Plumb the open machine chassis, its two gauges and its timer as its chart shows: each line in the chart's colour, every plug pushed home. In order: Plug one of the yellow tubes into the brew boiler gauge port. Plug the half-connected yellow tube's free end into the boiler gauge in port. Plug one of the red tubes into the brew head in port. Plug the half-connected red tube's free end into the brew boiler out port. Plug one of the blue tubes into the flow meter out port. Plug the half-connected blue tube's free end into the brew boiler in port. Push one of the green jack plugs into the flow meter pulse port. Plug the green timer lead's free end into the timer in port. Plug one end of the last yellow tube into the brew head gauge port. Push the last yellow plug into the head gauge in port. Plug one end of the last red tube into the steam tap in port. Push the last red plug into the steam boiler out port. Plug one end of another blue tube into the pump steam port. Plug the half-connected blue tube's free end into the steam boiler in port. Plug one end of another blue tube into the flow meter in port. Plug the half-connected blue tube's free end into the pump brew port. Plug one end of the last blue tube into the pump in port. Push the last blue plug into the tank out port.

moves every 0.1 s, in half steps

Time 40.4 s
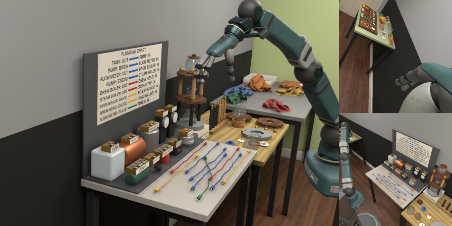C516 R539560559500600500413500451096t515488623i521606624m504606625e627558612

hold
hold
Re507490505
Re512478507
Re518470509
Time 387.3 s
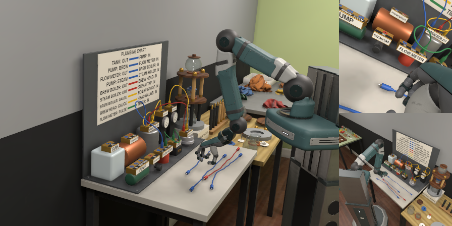C516 R550681673488598486424500564014t517526607i517567607m507544574e561542674

R530560501
R519554501501500498500
R508542501
R502528501
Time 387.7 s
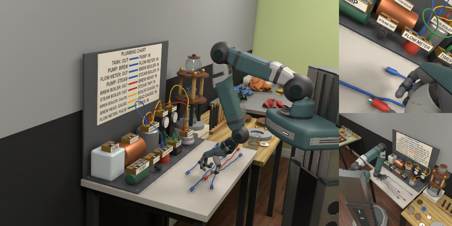C516 R554691673489598487424500564014t517526607i517567607m507544574e557556678

R500514500
hold
R500500500
hold
R501500498
R497502490500496500500
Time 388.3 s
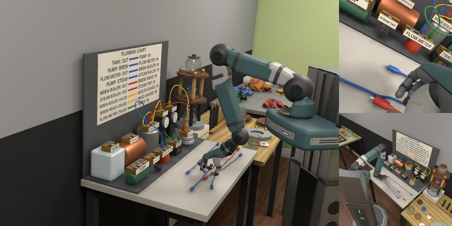C516 R554692673489598486424500564014t517526607i517567607m507544574e557558678

R494504483500494500500
R494510483500494500500
R497514486500494500500
R502514490
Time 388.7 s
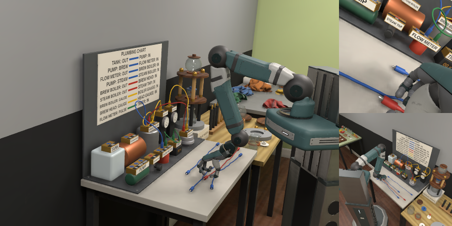C516 R553694670490599486421500561014t517526607i517567607m507544574e555560676

R507510492
R509506493
R511504494
R508502495
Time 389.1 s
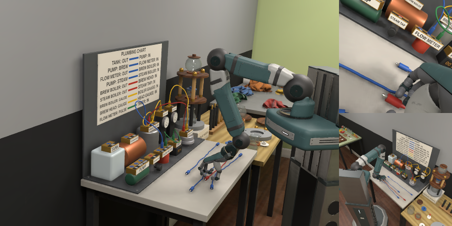C516 R554695668490598486420500561014t517526607i517567607m507544574e554563675

hold
hold
hold
R495506507t501505500i501495500
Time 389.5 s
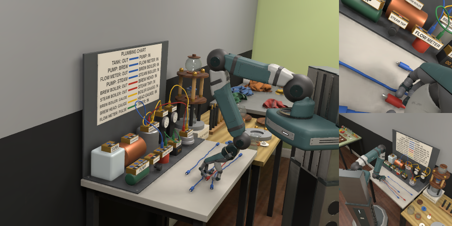C516 R555696668490598486420500561014t517526607i517567607m507544574e554563675

R491512512502502501500
R492510510i500495500
Rt499498500i500495500
R495506502i500495500
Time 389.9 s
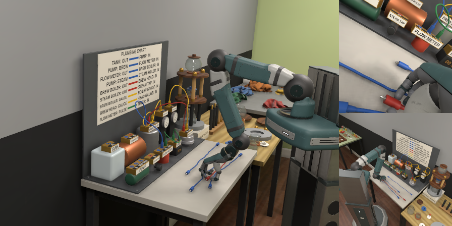C516 R554697669490599486421500561009t519528606i518561608m507544574e554564676

Ri501495500
Ri501495500
Ri501495500
Ri500495500
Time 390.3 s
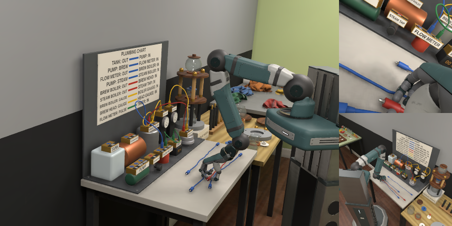C516 R554697670489599486421500561008t518527605i519556608m507544574e554564676

Ri500495500
Ri501495499
Rt499502501i500498499
Rt499504500i501496498m500500498
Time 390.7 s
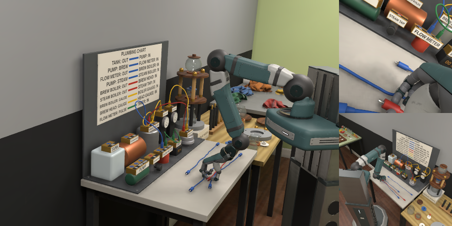C516 R554697670489599486421500561006t519527606i519552608m507544574e554564676

Rt499505499i501496497m500500497
Rt499505499i501495497m500500497
Rm500500497
Rm500500497
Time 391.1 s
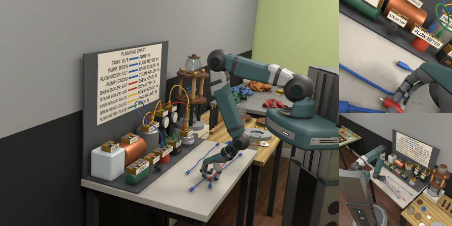C516 R554697669490599486421500561004t519530606i519553608m507544570e554564676

Ri501494497m500500497
hold
R495500502i501497498m499500500
R495496502t499502500i500504499m500500502
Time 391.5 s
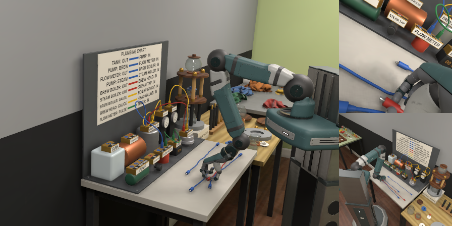C516 R554696669490599486421500561004t519530607i519554609m506544568e554563676

R497496503t499501500i499508499m500501504
Ri498508499m500500506
R500502500i498506500
R498506499i500502500m500500502
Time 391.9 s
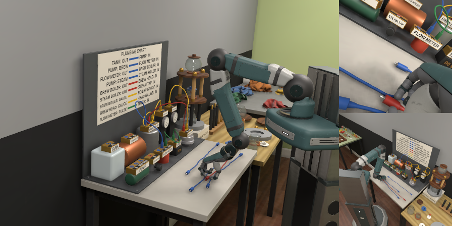C516 R554696670489599487421500561007t518531607i518563608m506544574e554563676

R498508499
R501506498
R501506498500500500500
hold
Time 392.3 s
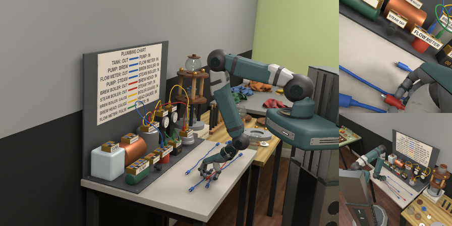C516 R554696670489598487421499561007t518532606i518563607m506544574e554564676

R500506500t500499501
hold
Ri499499501
Rt499492501i498506501
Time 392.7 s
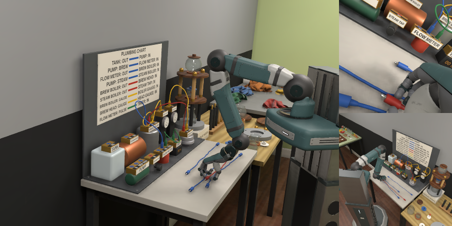C516 R554696670489598487421499561007t518531606i518563607m506544574e554564676

Rt498485502i497512500
R501504498t498483502i497514500
Rt498486500i497513500
R503502499t499490500i498508500
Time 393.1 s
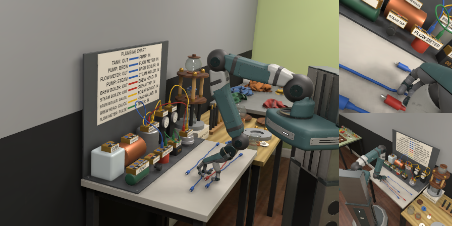C516 R553696670489598487421500561025t516520606i516576607m506544574e554563676

Ri499501500
Ri500496500
Rt501496499i501495500
R503502499
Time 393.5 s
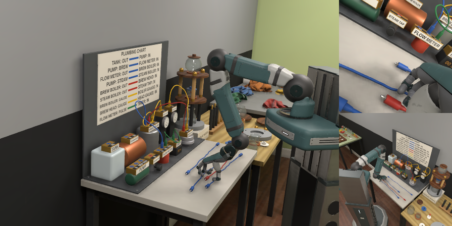C516 R553696670489599486421500561029t516516607i516575607m506544574e554563676

Rt501497499i500498500
R503502499t501499499
R502492501t501500499
R502484501
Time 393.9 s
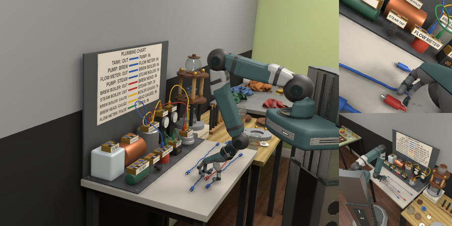C516 R554696670490599486421500561028t517516607i516574607m506544574e554562676

R500486500t501502499
Rt500503499
Rt500503500
hold
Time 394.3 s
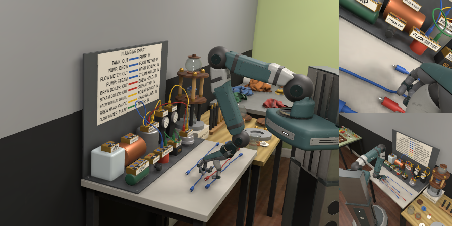C516 R554694670489599487421500561025t517519606i516574607m506544574e555560676

Rt500505500i501494500
R497500501t500511500i501489500
Ri500495500
R497500501i501495500
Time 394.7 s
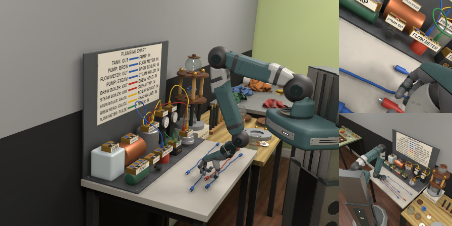C516 R553694670489599487421500561011t517529606i517566608m506544574e555560676

Rt499496500i500499500
R500504500t500497499i501496499m500500497
R500506500t501500500i500498500m500500501
R500506500t501503500
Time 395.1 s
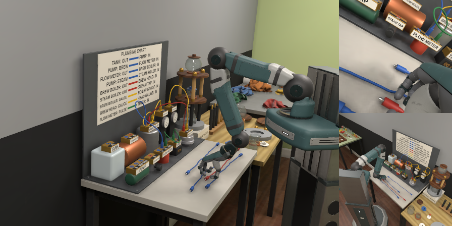C516 R553695670489599487421500561011t517528606i518563607m506544573e555561676

R500506500t501504500m500500502
R500508500t500501499i500498499m500500499
R500510500t500502500i500500501m499500500
R500510500t500501500i500498500
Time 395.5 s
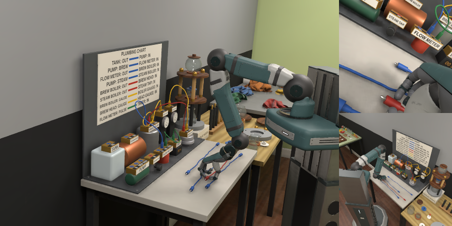C516 R553696670489599487421500561008t518531606i518562608m506544574e554563676

R500508500i500501500m500500501
Ri500501500
R500502500
hold
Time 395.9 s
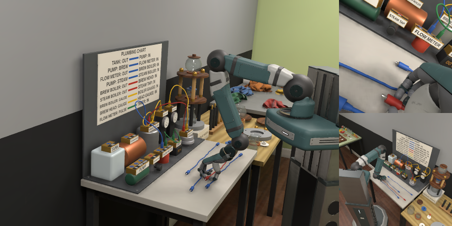C516 R553697670489599487421500561007t518531606i518563608m506544574e554564676

hold
Rt499505500i500496500
Rt500505500
Ri501495500
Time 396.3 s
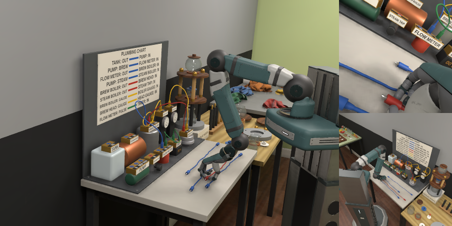C516 R553697670489598487421499561003t518534606i518561608m506544574e554564676

R500502500t500498500i500499500
Rt500500499i500497498m500500499
Rt501503498i501495497m500500497
Rt501505498i501494497
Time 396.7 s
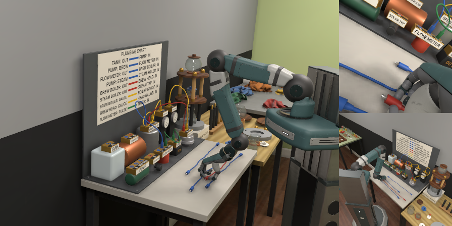C516 R553697670489599487421499561003t518534606i518559607m506544572e554564676

Rm500500497
Rt500505498m500500497
Rm500500497
Rm500500497
